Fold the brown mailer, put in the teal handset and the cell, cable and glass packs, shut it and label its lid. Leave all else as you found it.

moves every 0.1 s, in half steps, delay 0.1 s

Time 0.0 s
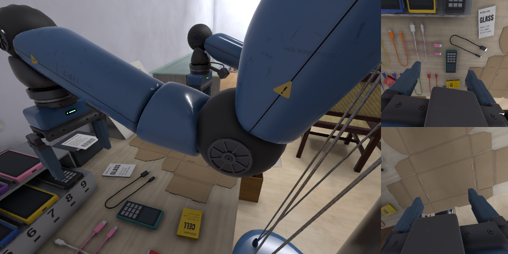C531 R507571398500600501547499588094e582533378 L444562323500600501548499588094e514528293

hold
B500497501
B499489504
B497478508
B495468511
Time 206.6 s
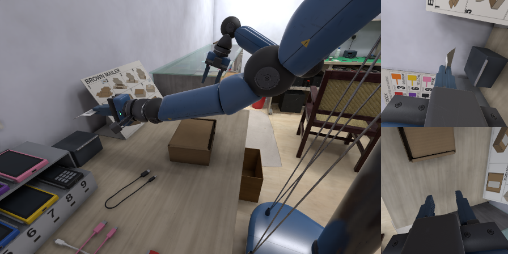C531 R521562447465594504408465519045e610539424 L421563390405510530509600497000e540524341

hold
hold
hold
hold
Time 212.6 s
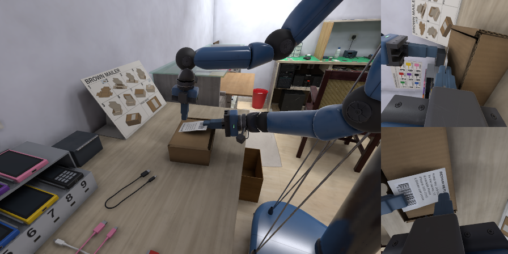C531 R492589411491600502403491520000e575520416 L511592407404515521515599497000e589540330

R498526482 L504508501
R498526492
R499522497
R501516498
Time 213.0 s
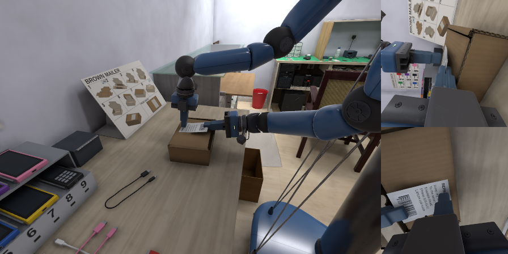C531 R491594409491600502403491520000e574518415 L512593407404516521516599497000e589540330

R501512498
R501508498
R501508498
hold
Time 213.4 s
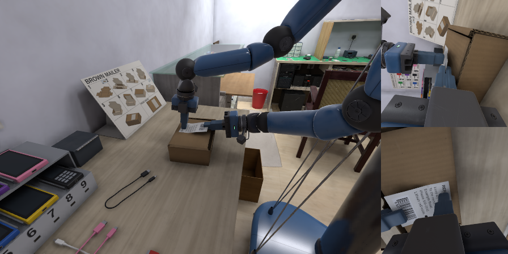C531 R491595409491600502403491520000e573518415 L512593407404516521516599497000e589540330

hold
L500498500500500500514
L501496498500500500509
L503494499
L507494497
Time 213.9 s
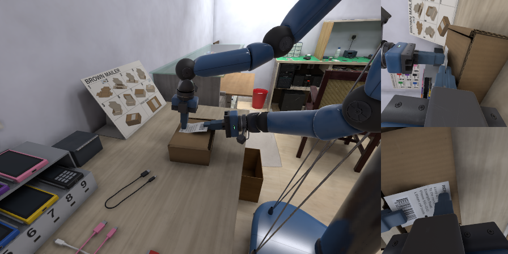C531 R491595409491600502403491520000e573518415 L512592407404516521516599497000e589540330

L517494497
L519498496
L522498493
L525494490
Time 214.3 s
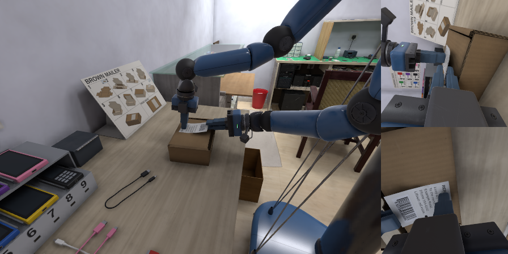C531 R491595409491600502403491520000e573518415 L516591406404516521516599497008e591540327

L527486474503498499500
R501508498 L524480456504498501500
L513480444509500501500
L504480440512500500500
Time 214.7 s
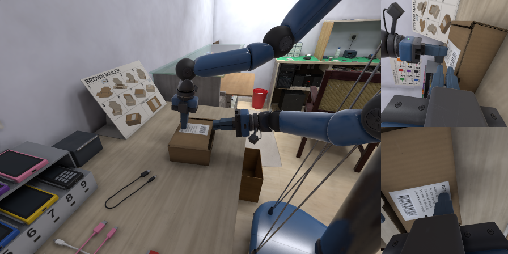C531 R491595409491600502403491520000e573518415 L521588399404516521516599499008e594541316

L497482438513498502500
L495484439513498502500
L495488439513498502500
L495490439515498503500
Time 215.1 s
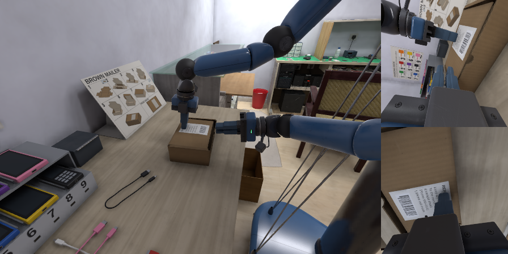C531 R491595409491600502403491520000e573518415 L521584387403514522516598508008e597539306

L491490437515498503500
L488488435516498501500
L489488437516498501500
L493488442513498502500
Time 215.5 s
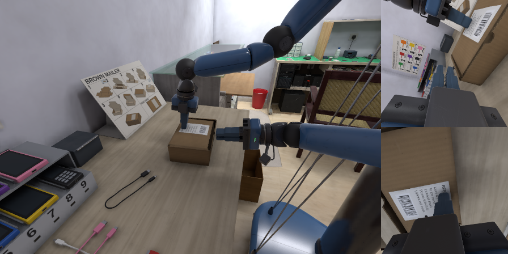C531 R491595409491600502403491520000e573518415 L519582373403510522515597520008e603537296

L494494465509498501500
L498498489
hold
hold
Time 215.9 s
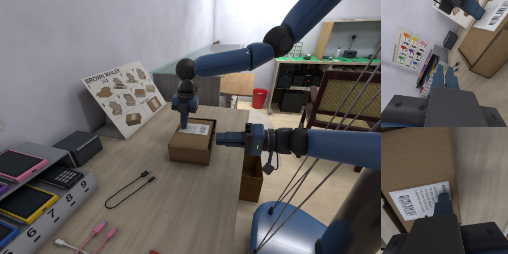C531 R491595409491600502403491520000e573518415 L518580365403508522514595527008e608535292

hold
hold
L497502498
hold
hold
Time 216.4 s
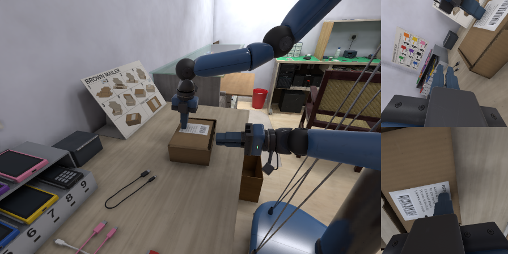C531 R491595409491600502403491520000e573518415 L518580365403508521514595527008e608535292

L497500501
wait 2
R506500499
R510492499
R521488497
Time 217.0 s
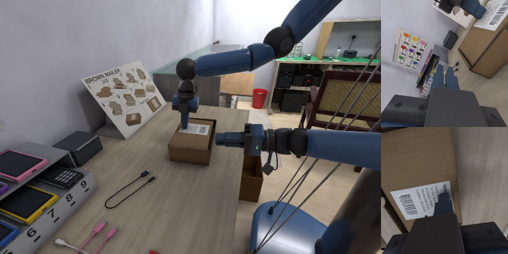C531 R492595409491600502403491520000e574519415 L518580365403508521514595527008e608535292

R536490493
R539500492
R532510495
R518516498
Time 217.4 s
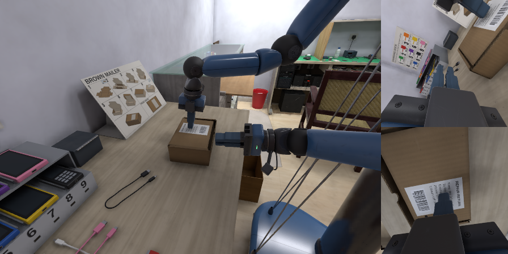C531 R499594407491600502403491520000e582525415 L518580365403508522514595527008e608535292

R506518499
R500514500
hold
hold
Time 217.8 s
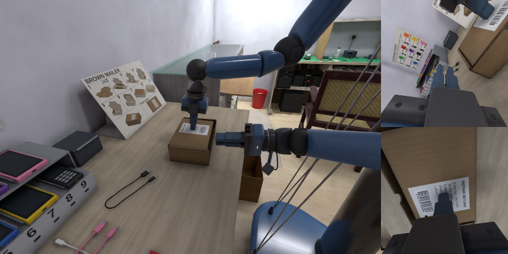C531 R500596407491600502403490521000e584526415 L518580365403508522514595527008e608535292

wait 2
R503502499
R511492498
R527488496
R539488495
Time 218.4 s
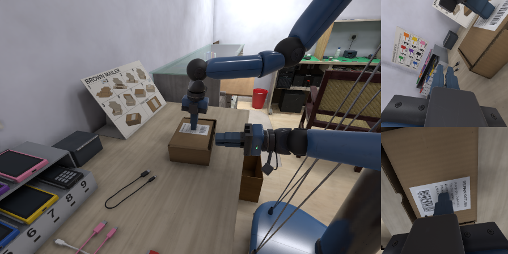C531 R502595407491600502403491520000e587528415 L518580365403508521514595527008e608535292

R544498495
R538508494
R522514495
R508516498
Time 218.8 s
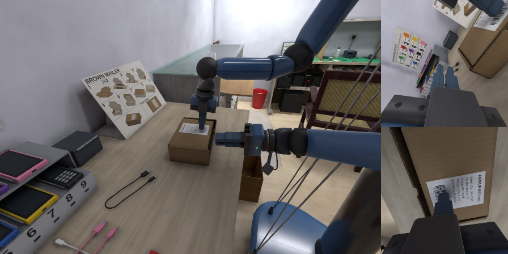C531 R510595405491600502403491520000e594532415 L518580365403508522514595527008e608535292

R501512498
R498508499
hold
hold
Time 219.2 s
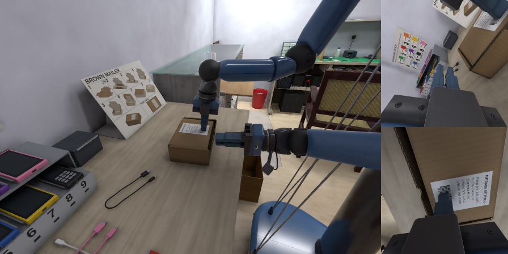C531 R511596405491600502403491520000e595532415 L518580365403508522514595527008e608535292

hold
R498496499500500500540 L497494493500500500540
R498480499500500500540 L500486486500500500540
R499456504500500500540 L500482481500500500540
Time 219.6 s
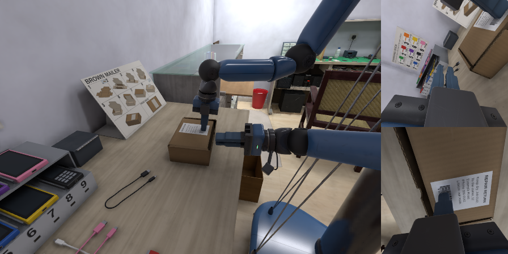C531 R511596405491600502403491520000e595532415 L518580364403508522514595527008e609535292

R504440512500500500540 L502482479500500500540
R503436521501500503540 L502482482500500500540
R501438527499500504540 L501480484499500502540
R501440534501500506540 L501482484499500502539
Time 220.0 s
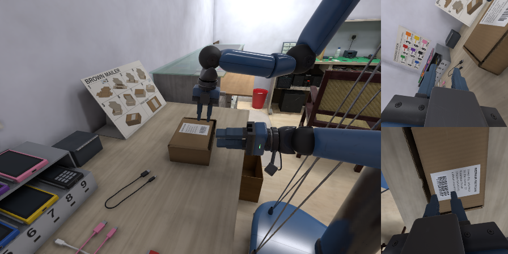C531 R511582408489599502403489520041e596533416 L518575360403508522514595527048e614532288

R500442540503500507532 L500484481500500500500
R501446542503500507500 L499484483
R505448539502500508500 L499484483
R505448539502500508500 L500482481
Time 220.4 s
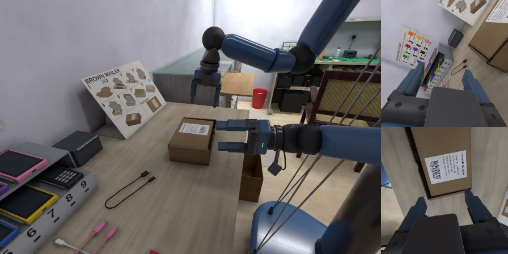C531 R512571416485599503403484520080e597533418 L518572356403508522514595526080e618531287

R504448538502500508500 L502482482
R501468524 L502490489
hold
hold
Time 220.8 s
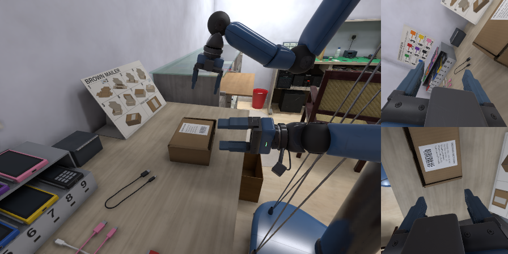C531 R513561424479598504404479520080e598534420 L518569353403508522514596526080e622529286

hold
hold
hold
R503498499
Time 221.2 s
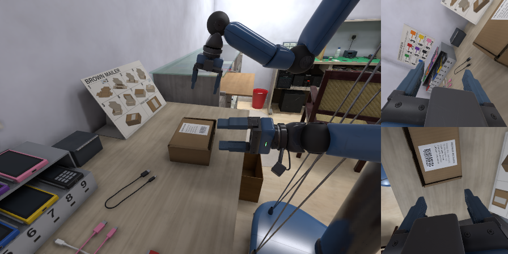C531 R512561424479598504404479520080e598534420 L518569353403508522514595526080e622529286

hold
L502500501
hold
hold
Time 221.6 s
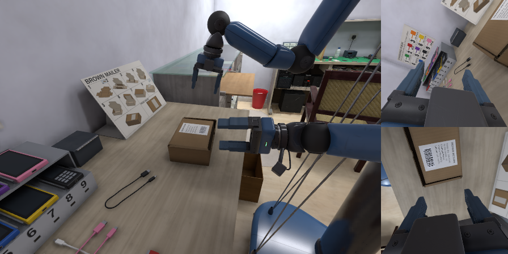C531 R513561423479598504404479520080e598534420 L518569353403508522514596526080e622529286

hold
hold
hold
hold
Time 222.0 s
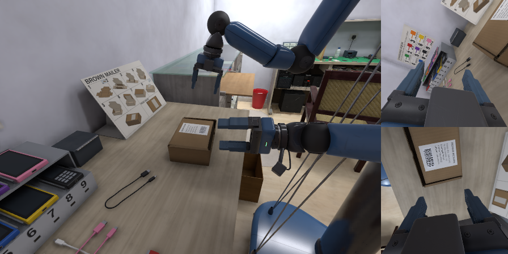C531 R512561423479598504404479520080e598534420 L518569353403508522514596526080e622529286

hold
hold
hold
hold
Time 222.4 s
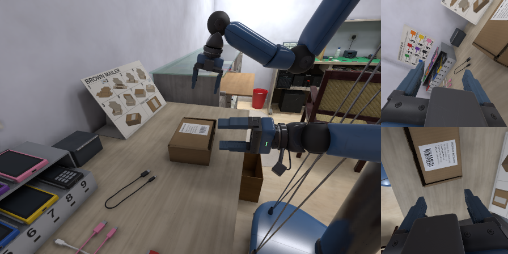C531 R512561423479598504404479520080e598534420 L518569353403508522514596526080e622529286

done
